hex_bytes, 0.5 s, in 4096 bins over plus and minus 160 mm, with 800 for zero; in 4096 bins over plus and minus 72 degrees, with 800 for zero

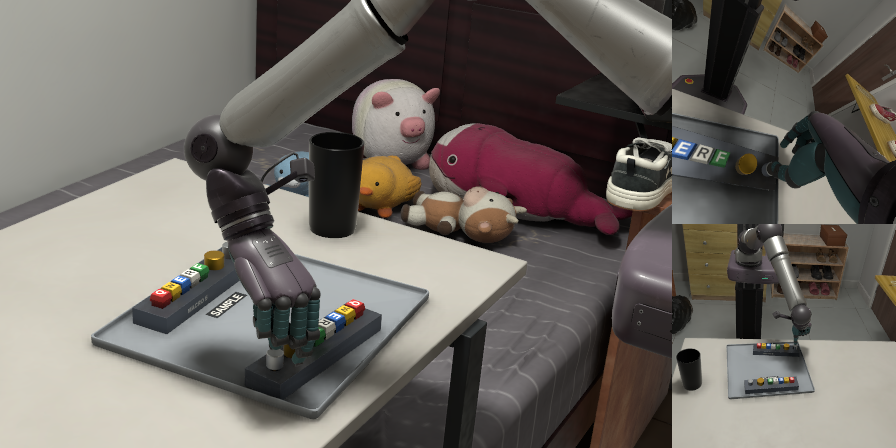R -26 607 1008, 0 100 0, 65 0 -76, 14, tips 15 27 124, 15 67 125, 6 44 74, -10 40 66, -21 39 59. Base. Camera 675, 2 41 91, 100 -5 0

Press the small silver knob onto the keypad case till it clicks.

80B805893800800800D9C800800800800800800800800800800800800800800800800800800
